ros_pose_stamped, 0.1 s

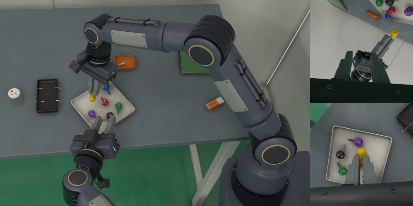R 515 -455 102, 13 20 -97, 76 -65 -4, 5. L 489 -312 166, -33 -91 -26, 90 -22 -39, 30. Camera 506 208 1091, -14 -52 -84, -99 13 9
right_pose: {position: {x: 0.5151, y: -0.4551, z: 0.1020}, orientation: {x: -0.904, y: -0.411, z: -0.100, w: 0.067}}
right_gripper: {position: 0.0049}
left_pose: {position: {x: 0.4886, y: -0.3124, z: 0.1663}, orientation: {x: 0.545, y: 0.578, z: -0.558, w: 0.239}}
left_gripper: {position: 0.0297}

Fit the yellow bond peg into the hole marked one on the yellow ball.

right_pose: {position: {x: 0.4880, y: -0.4414, z: 0.1217}, orientation: {x: -0.881, y: -0.403, z: -0.193, w: 0.155}}
right_gripper: {position: 0.0000}
left_pose: {position: {x: 0.4878, y: -0.3134, z: 0.1662}, orientation: {x: 0.617, y: 0.500, z: -0.523, w: 0.310}}
